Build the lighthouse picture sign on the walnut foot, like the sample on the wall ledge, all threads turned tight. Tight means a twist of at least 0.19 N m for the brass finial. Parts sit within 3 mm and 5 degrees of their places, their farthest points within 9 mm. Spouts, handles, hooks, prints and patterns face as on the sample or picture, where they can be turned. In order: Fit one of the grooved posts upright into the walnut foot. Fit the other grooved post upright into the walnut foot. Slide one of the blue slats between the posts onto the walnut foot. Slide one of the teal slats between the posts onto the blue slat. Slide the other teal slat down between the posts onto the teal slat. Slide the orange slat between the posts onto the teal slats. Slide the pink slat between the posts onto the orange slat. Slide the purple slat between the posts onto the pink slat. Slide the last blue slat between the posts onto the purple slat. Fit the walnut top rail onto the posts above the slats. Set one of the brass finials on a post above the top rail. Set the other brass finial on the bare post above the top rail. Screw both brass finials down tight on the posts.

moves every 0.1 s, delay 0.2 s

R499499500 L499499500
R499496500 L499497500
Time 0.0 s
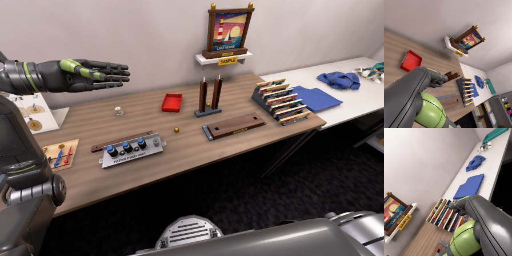C548 R628557308440522577580505560096t515488623i521606624m504606625r487607622l472604602e610614236 L453539333599511502505472404096t515512623i521394624m504394625r487393622l472396602e400598278

R499489499e501490500 L499490499e500491500
R499481499e500482500 L499482499e500482500
R499477500e500478500 L499477500e500478500
R499479500e499480500 L498480500e500480499
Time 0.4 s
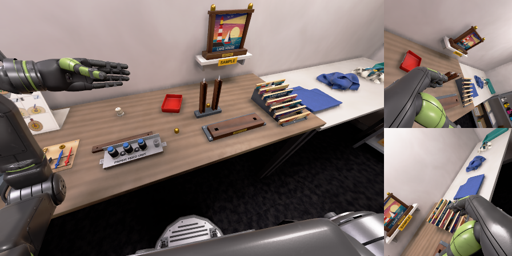C548 R628556308440522577580506560096t515488623i521606624m504606625r487607622l472604602e610614236 L453538333599511502505472404096t515512623i521394624m504394625r487393622l472396602e400599278

R499485500e497485499 L498485500e500485498
R499493499 L499493499
R499498499
hold
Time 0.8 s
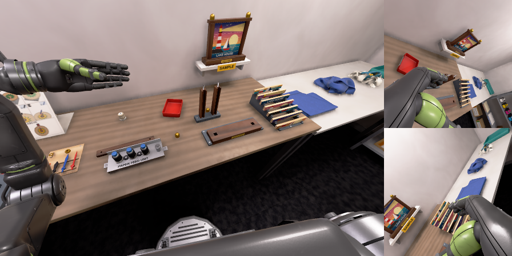C548 R628557308440522577579505560096t515488623i521606624m504606625r487607622l472604602e610614236 L453539333599511502505472404096t515512623i521394624m504394625r487393622l472396602e400598278

hold
hold
hold
B500496501
B501488503
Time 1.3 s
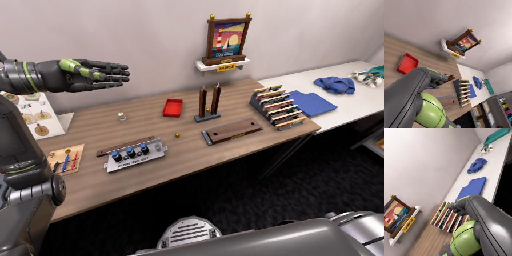C548 R628557308440522577580505560096t515488623i521606624m504606625r487607622l472604602e610614236 L453539333599511502505472404096t515512623i521394624m504394625r487393622l472396602e400598278

B502478506
B503470508
B504463509
B504456510
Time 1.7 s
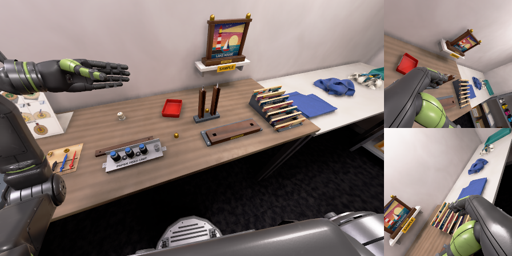C548 R629556308440523577580505560096t515488623i521606624m504606625r487607622l472604602e612614237 L453539333599511502504472404096t515512623i521394624m504394625r487393622l472396602e402598278

B504450512
B505446514
B506444515
B506442515
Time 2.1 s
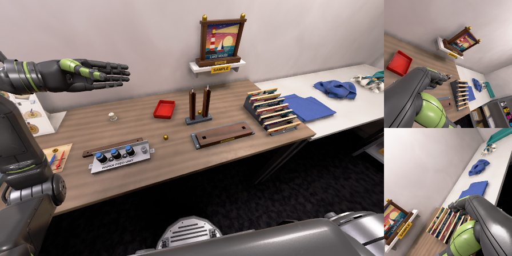C548 R629557308440522577580505560096t515488623i521606624m504606625r487607622l472604602e610614236 L453539333599511502505472404096t515512623i521394624m504394625r487393622l472396602e401598278

B506441515
B506441514
B505443514
B505447513
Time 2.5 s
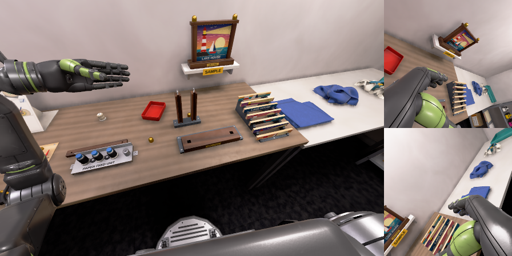C548 R628557308440522577580505560096t515488623i521606624m504606625r487607622l472604602e610614236 L453539333599511502505472404096t515512623i521394624m504394625r487393622l472396602e400598278

B504450513
B504457511
B503463510
B503471507
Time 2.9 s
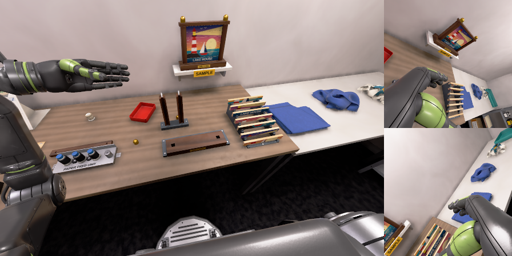C548 R628557308440522577579506560096t515488623i521606624m504606625r487607622l472604602e609614236 L453539333599511502505472404096t515512623i521394624m504394625r487393622l472396602e399598277

B502478505
B501487503
hold
hold
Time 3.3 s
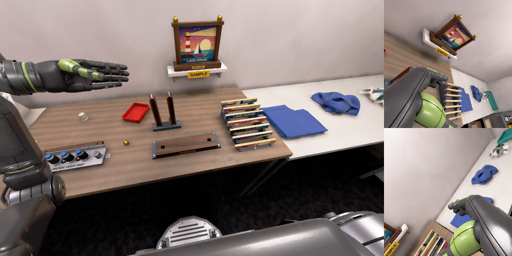C548 R628557308440522577579506560096t515488623i521606624m504606625r487607622l472604602e609614236 L452539333599511502505472404096t515512623i521394624m504394625r487393622l472396602e399598277

hold
hold
hold
hold
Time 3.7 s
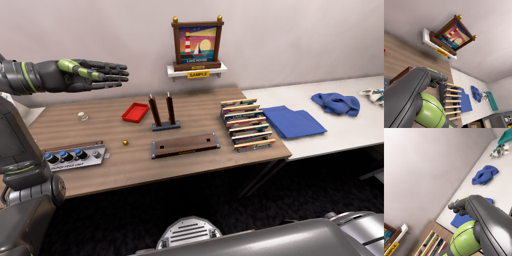C548 R628557308440523577579505560096t515488623i521606624m504606625r487607622l472604602e610614236 L452539333599511502505472404096t515512623i521394624m504394625r487393622l472396602e400598278

hold
hold
hold
R494499503501497498500t500506501i500494501m500493500r500493500l500495503 L498502502502502502500t500494501i500506501m500507500r500507500l500505503
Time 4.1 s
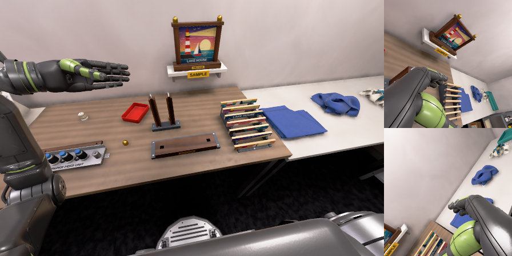C548 R628557308440522577579506560096t515488623i521606624m504606625r487607622l472604602e609614236 L453539333599511502505472404096t515512623i521394624m504394625r487393622l472396602e400598278

R488501507502494495500t500512501i500488501m500488500r500488500l500491505 L499504505505505504500t500489501i500512501m500512500r500512500l500509505
R483503512504492492500t500512501i500486501m500488500r500488500l500491504 L500506509507507507500t500488501i500514501m500512500r500512500l500509504
R478503515505489491500t500513500i500488500m500488500r500488500l501490504 L500509512509509509500t500487500i500512500m500512500r500512500l501510504
R475503517505488490500t500512500i500489500m500488500r500488500l501492503 L500510513510510509500t500488500i500511500m500512500r500512500l501508503
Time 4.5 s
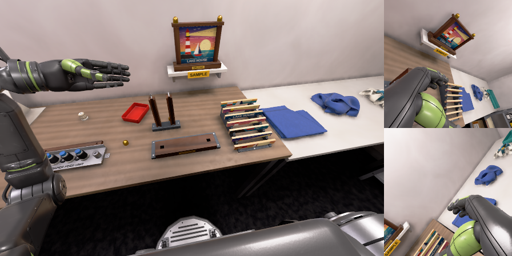C548 R626557310437523574577502564090t515494624i521599626m504600625r488600622l472600605e609614237 L453540334599514498502475403090t515506624i521401626m504400625r488400622l472400605e401598279

R474503517505487489500t500512500i500489500m500488500r500488500l500489502 L500509513511511510500t500488500i500511500m500512500r500512500l500511502
R474503517505487489500t500505500i500498500m500499500r500494500l500494501 L500509512511511510500t500495500i500501500m500501500r500506500l500506501
R474504517505487489500t501521498i500491499m500495499r500495500l500494500 L501510512511511510500t501479498i500509499m500504499r500505500l500506500
R474504517505487489500t500503500i500497500m500495500r500497500l500497500 L501510512511510510500t500497500i500504500m500505500r500504500l500503500
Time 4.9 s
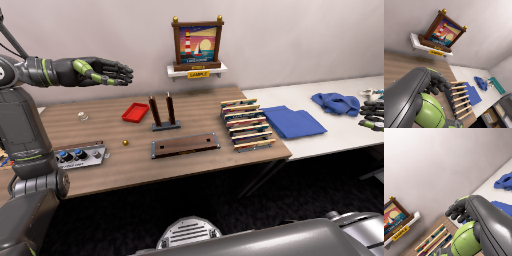C548 R616560317429528564563486576060t515509624i521583626m504584625r488584622l473588609e607616241 L453545339595529487489489401060t515491624i521417626m504416625r488415622l473412609e402595282

R474503517506487488500i500497500m500495500r500497500 L500510512511510511500t500499500m500505500r500503500
R473503517506487488500t499494500m500497500 L500509512511511511500m500503500
R473503517505487489500m500499500 L501509512511511510500m500501500
R474503517505487489500 L501510511511510510500
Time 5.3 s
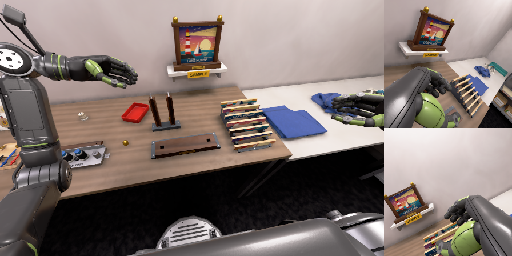C548 R604562324423536552543470585046t515518624i521578625m504579625r488580622l472581610e607617246 L453550344586547478474502404046t515482624i521422625m504421625r488421622l473419610e404590286

R474502517506487489500 L501510511511510510500
R473502516506487489500 L501509511511511510500
R472503516505487489500 L501509511511511510500
R473503517505487489500 L501510510511511510500
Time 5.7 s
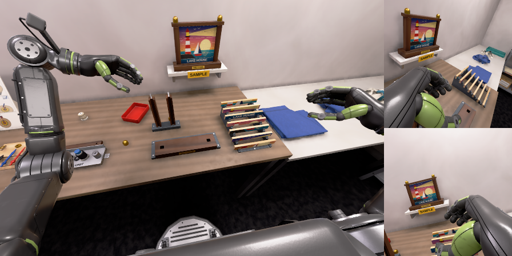C548 R592564332420546539519457588048t515516624i521578625m504578625r488579622l472581610e609615252 L454556350573563473457512411047t515484624i521422626m504422625r488421622l472419610e407585291

R473502517506487489500 L500510510511511511500
R473503517506488489500 L501510510511510511500
R473503516505488489500 L501509510512510510500
R473502516505487489500 L500510510511511510500
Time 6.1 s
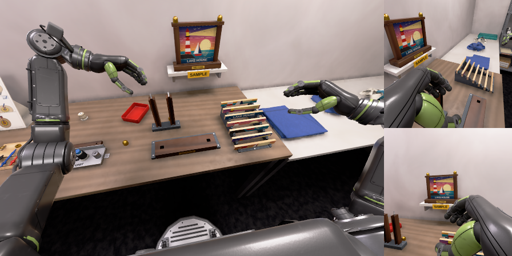C548 R581566339422557527492449586048t515516624i521578625m504578625r488579622l472581610e612611260 L454561355557578473440517422047t515484624i521422626m504422625r488421622l472419610e409579295

R472502516506487489500 L501510510511511510500
R472503517506488489500 L501510510511511510500
R472503517506488489500 L501510510511511510500
R472502516505487489500e495485532 L501510510511511510500
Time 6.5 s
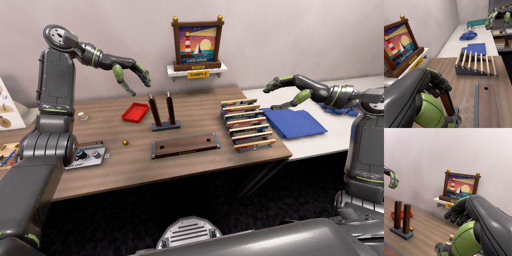C548 R569569347428568517467446577048t515516624i521578625m504578625r488579622l472581610e615604269 L454566360540589479425519436047t515484624i521422626m504422625r488421622l472419610e413574298

R472502516505487489500 L501511510511511510500
R472503516506487489500 L501510509511510510500
R472503516506487489500 L501510509511510510500
R472503516506488489500 L501510509512511510500
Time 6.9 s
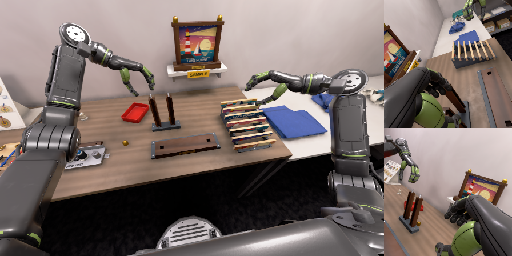C548 R557571354438578509443448564048t515516624i521578625m504578625r488579622l472581610e613597283 L454572366523597489413515453047t515484624i521422626m504422625r488421622l472419610e416570300

R472503516506488489500 L501510509511511510500
R471502515505487489500 L500510508510510510500
R471502516505487489500 L500509507509509508500
R471503516506487489500 L500506504507507506500
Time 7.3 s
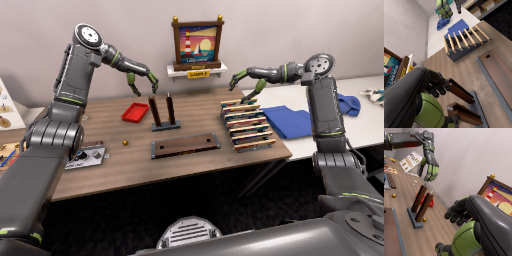C548 R545573362451587505424454546048t515516624i521578625m504578625r488579622l472581610e606591297 L454577371507600503405507470047t515484624i521422626m504422625r488421622l472419610e419568302

R471503515506487489500 L500504502504504504500
R471503515506487489500 L500501500502502502500
R471503515506487489500
R472503515506488489500
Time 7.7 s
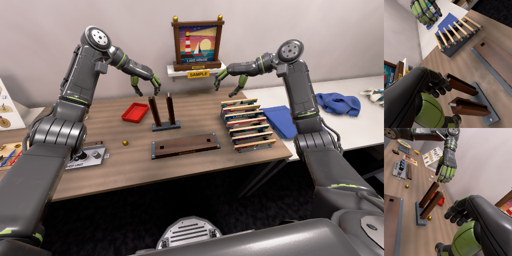C548 R534575369465594504410466525048t515516624i521578625m504578625r488579622l472581610e594584309 L454580374497599513402500480047t515484624i521422626m504422625r488421622l472419610e420567302

R472503515506488489500
R471504515506487489500
R472503515506487489500
R474503514505488490500
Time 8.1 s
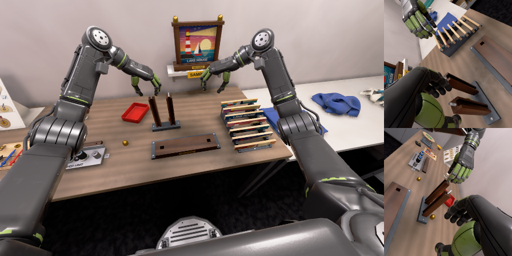C548 R522578376481598507402480504048t515516624i521578625m504578625r488579622l472581610e581576319 L455580374497599514402500481047t515484624i521422626m504422625r488421622l472419610e420567302

R478503511504490491500
R484502507504493493500
R491500504503496496500
R497499501
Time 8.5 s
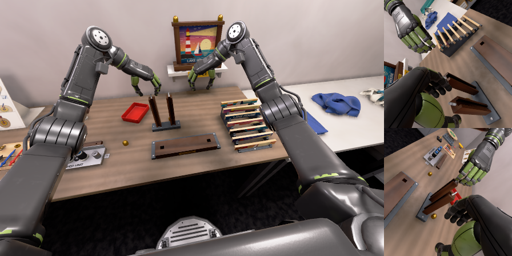C548 R511580383494599511401496485048t515516624i521578625m504578625r488579622l472581610e566565324 L455580374497599513402500481047t515484624i521422626m504422625r488421622l472419610e421567302

hold
R501499499500500500500
hold
hold
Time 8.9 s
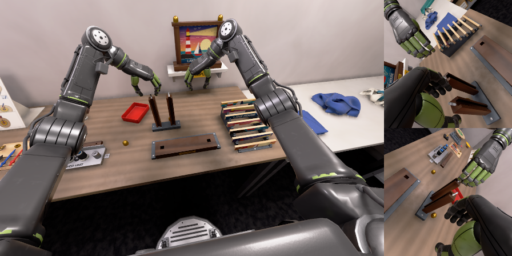C548 R509580385497599514402500481048t515516624i521578625m504578625r488579622l472581610e562562325 L455580374497599513402500481047t515484624i521422626m504422625r488421622l472419610e421567302

hold
hold
R500499497 L500498498
R500498497 L500498497
R500498497 L500498497
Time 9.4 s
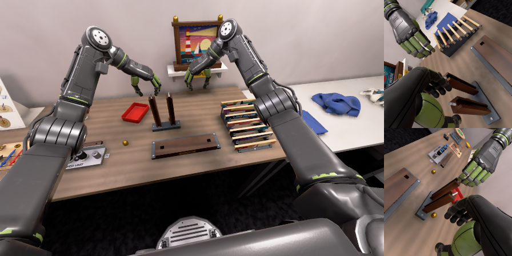C548 R509580385498599513402500481048t515516624i521578625m504578625r488579622l472581610e562562325 L455580374497599513402500481047t515484624i521422626m504422625r488421622l472419610e421567302

hold
hold
hold
L501507499t500498500i500501500r500504500l500504500
L501516500t500494500i500504500m500501500
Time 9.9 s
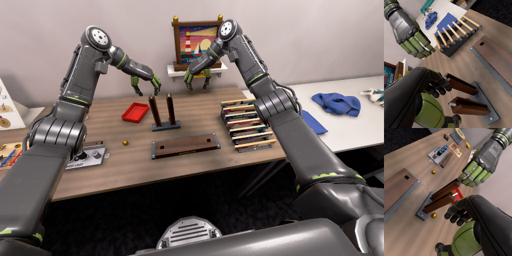C548 R509580384498599513402500481048t515516624i521578625m504578625r488579622l472581610e562562325 L455580374497599514402500481047t515484624i521422626m504422625r488421622l472419610e420568302

L501522501t500498500i500502500
L501523502t500493499i500504499m500503500
L502524502t500499500i500502500m500501500
L502524501501500499500t500494499i500504499m500501500
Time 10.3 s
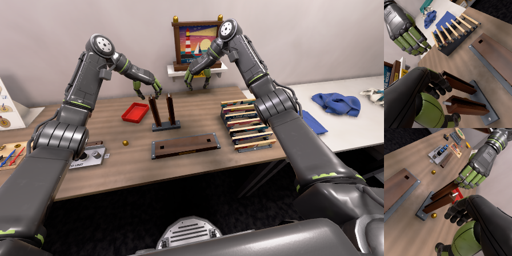C548 R509580384498599513402500481048t515516624i521578625m504578625r488579622l472581610e562562325 L455586375497599513402500481042t515481624i521425626m504422625r488424622l472423610e420571301

L501525501t500503500i500499500m500502500
L501523501t500497500i500504500m500505500r500505500l500503500
L502519501
L501514500m500505500r500505500l500503500
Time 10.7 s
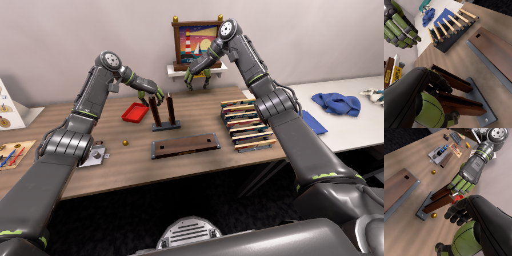C548 R509580384498599513402500481048t515516624i521578625m504578625r488579622l472581610e562562325 L455597376498599514402501481036t515477624i521428625m504424625r488425622l472423610e421577300

L500506500t500497500i500504500m500505500r500505500l500504500
L500501499i500504500m500505500r500505500
Lt499497500i500504500m500505500r500505500l500504500
Lt499502500i500505500m500505500r500505500l500505500
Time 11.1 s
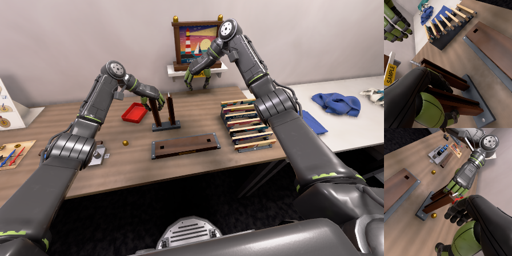C548 R509580384498599513402500481048t515516624i521578625m504578625r488579622l472581610e562562325 L456604377498599514402501481029t516475624i521431625m504431625r488431622l472427610e421580299

Lt500501500i500501500m499500500r500505500l500506500
Lt501494499i500502499m500500499l500506500
Lt501487497i500503499m500500499
L500498498t501484496i500506498m500503499
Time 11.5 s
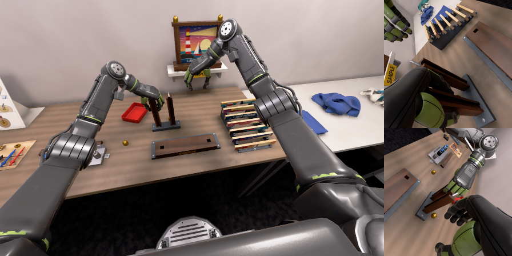C548 R509580384498599513402500481048t515516624i521578625m504578625r488579622l472581610e562562325 L456604377498599514402501481026t515477624i521435626m504435625r488437622l472433610e421580299

L500493498t501487497m500504499
L500488499i500508498m500505499l500501500
L501482499
L501479498
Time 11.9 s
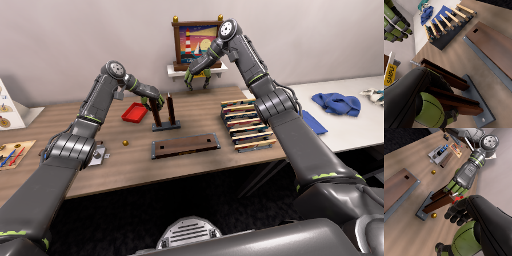C548 R509580384498599513402500481048t515516624i521578625m504578625r488579622l472581610e562562325 L456603377498599514402501481024t515473624i521434625m504434625r488439622l472436610e421580299

L501481498i499508498
L500486498
L500491499
hold
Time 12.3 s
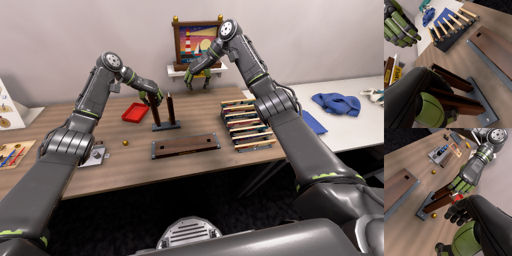C548 R509580384498599513402500481048t515516624i521578625m504578625r488579622l472581610e562562325 L456596377498599514402501481023t515473624i521434625m504434625r488439622l472437610e421576301

hold
L500499498
L500498497
L501494496500497500500
L502490493500493500500
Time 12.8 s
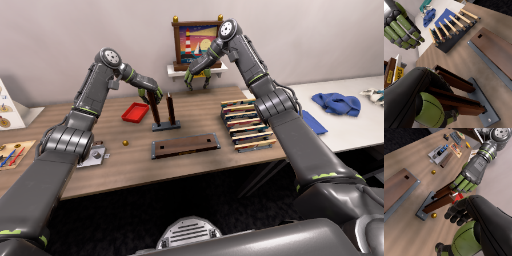C548 R509580384498599513402500481048t515516624i521578625m504578625r488579622l472581610e562562325 L456594377498599514402501481023t515473624i521434625m504434625r488439622l472437610e422575301

L504492489500489500500
L504496485500485500500
L505497483500483500500
L505497483501482500500
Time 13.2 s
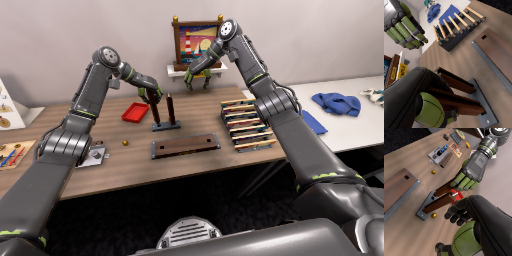C548 R509580384498599513402500481048t515516624i521578625m504578625r488579622l472581610e562562325 L457592374496599514404500472023t515473624i521434625m504434625r488439622l472437610e419577299

L506497483501482500500
L506498484500482500500e492509492
L506498484499482499500
L505498484500482500500
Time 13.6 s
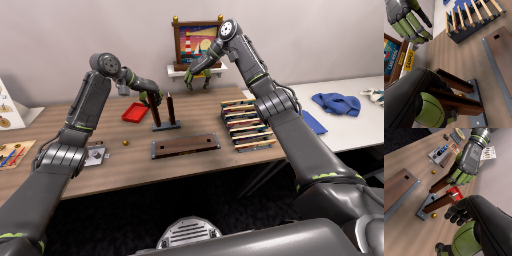C548 R509580384498599513402500481048t515516624i521578625m504578625r488579622l472581610e562562325 L459591368492599513415501447023t515473624i521434625m504434625r488439622l472437610e415585295

L505498484500483500500
L505498483500483500500
L505498483500482500500
L505497484500482500500
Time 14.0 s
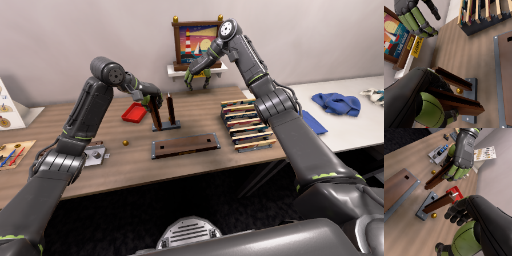C548 R509580384498599513402500481048t515516624i521578625m504578625r488579622l472581610e562562325 L461591361490599511433501426023t515473624i521434625m504434625r488439622l472437610e412588292

L505497484500482500500
L506498484500482501500
L506498484500482500500
L505497484500482500500e504496504
